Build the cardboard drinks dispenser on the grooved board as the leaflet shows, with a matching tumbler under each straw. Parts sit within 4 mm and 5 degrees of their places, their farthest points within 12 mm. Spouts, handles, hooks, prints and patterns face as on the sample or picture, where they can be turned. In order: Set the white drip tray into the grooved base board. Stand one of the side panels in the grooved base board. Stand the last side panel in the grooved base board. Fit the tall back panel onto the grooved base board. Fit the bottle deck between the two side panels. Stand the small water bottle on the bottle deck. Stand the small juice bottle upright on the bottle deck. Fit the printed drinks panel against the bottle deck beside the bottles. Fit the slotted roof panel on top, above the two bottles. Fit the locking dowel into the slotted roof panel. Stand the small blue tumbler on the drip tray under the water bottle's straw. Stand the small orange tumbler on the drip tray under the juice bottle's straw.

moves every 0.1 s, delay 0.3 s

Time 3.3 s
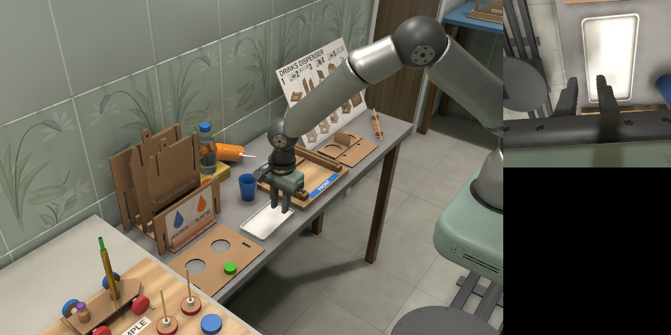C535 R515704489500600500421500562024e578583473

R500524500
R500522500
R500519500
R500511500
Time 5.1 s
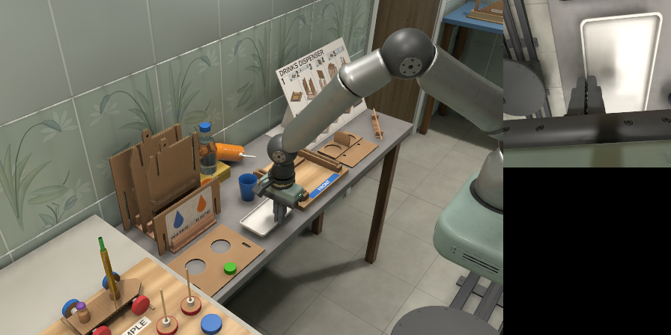C535 R515715489500600500421500562002e575588473

R525490541
R528493544500501500500
R529495546
R529496547500501500500
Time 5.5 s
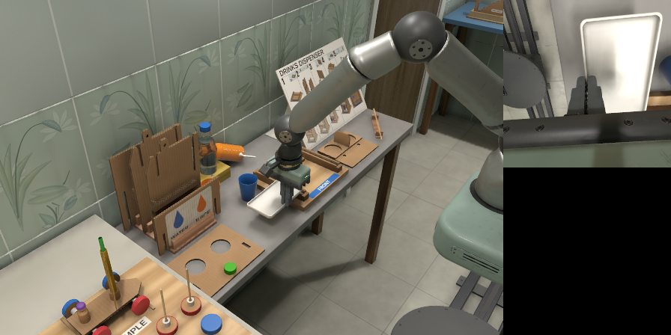C535 R521705499500600500422501562002e580581478

R528497546500501500500
R527497544501501500500
R522498535501501500500
R516499525
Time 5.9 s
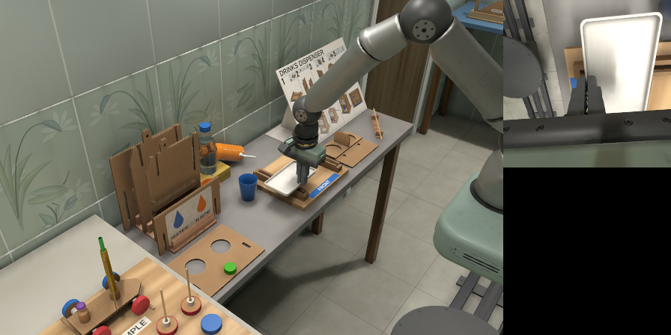C535 R532703516500600500422501563002e585576489

R508499513
hold
hold
R500500500
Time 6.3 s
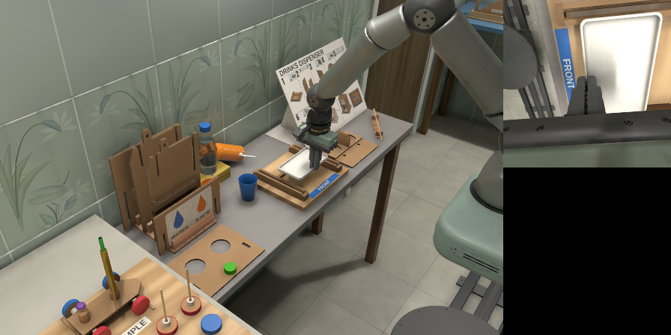C535 R543702533500600500423500564002e590575498

hold
R500505500
R501516500
R501522500
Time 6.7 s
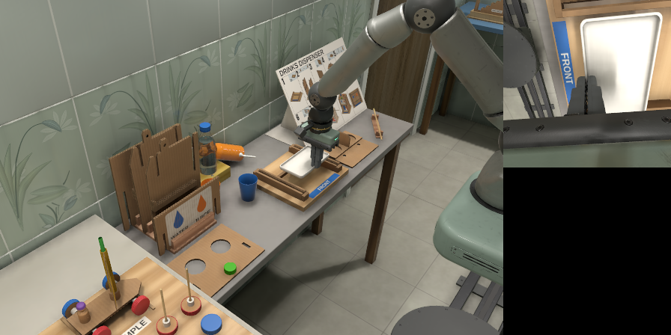C535 R544702535500600500423500564002e590575498

R501522500
R500518500500501501500
R499516501
R499511501500500500500
